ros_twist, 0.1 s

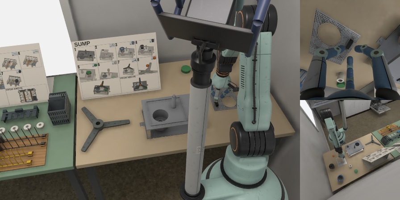R 370 -56 61, -1 0 -100, 4 100 0, 29, tips 0 -23 147, 19 11 146, -19 11 146. Base. Camera -504 406 1066, 67 -10 -74, -17 -99 -2

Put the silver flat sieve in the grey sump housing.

twist: {linear: {x: 0.000, y: 0.001, z: -0.038}, angular: {x: 0.00, y: 0.00, z: 0.00}}
gripper: {position: 0.031}
thumb: {thumb_x: 0.000, thumb_y: 0.000, thumb_z: 0.000}
index: {index_x: 0.000, index_y: 0.000, index_z: 0.000}
middle: {middle_x: 0.000, middle_y: 0.000, middle_z: 0.000}
cmd_vel: {linear: {x: 0.000, y: 0.000}, angular: {z: 0.00}}
